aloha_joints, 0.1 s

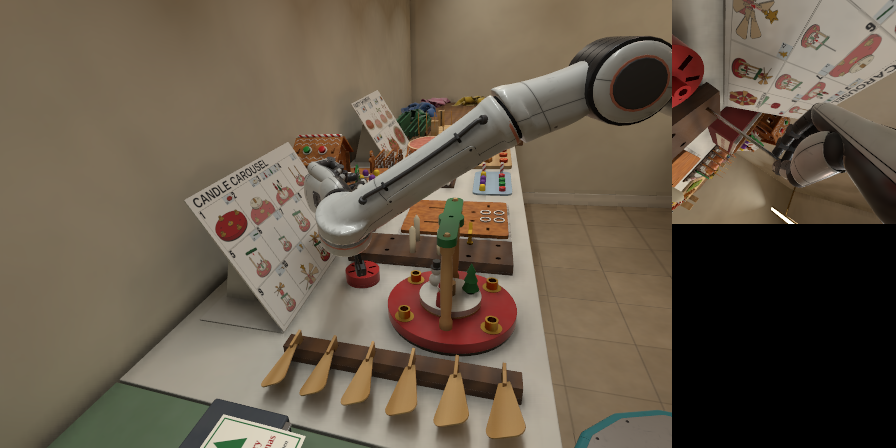R joints 7 70 52 -123 96 1, 740 -369 193, -55 -83 -1, 83 -55 -4, 2, tips 22 53 177, 34 77 178, 9 76 178, -14 57 88, -30 57 79. Torso joints 536. Base. Camera 767 499 485, 3 -91 -41, -100 1 -10
[0.116, 1.214, 0.913, -2.141, 1.681, 0.025, 0.01, 0.022, 0.053, 0.177, 0.034, 0.077, 0.178, 0.009, 0.076, 0.178, -0.014, 0.057, 0.088, -0.030, 0.057, 0.079, 0.536, 0.000, 0.000, 0.000]

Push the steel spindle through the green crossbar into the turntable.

[0.116, 1.214, 0.911, -2.141, 1.680, 0.023, 0.00, 0.023, 0.063, 0.174, 0.033, 0.072, 0.177, 0.008, 0.071, 0.176, -0.015, 0.058, 0.084, -0.030, 0.058, 0.076, 0.536, 0.000, 0.000, 0.000]
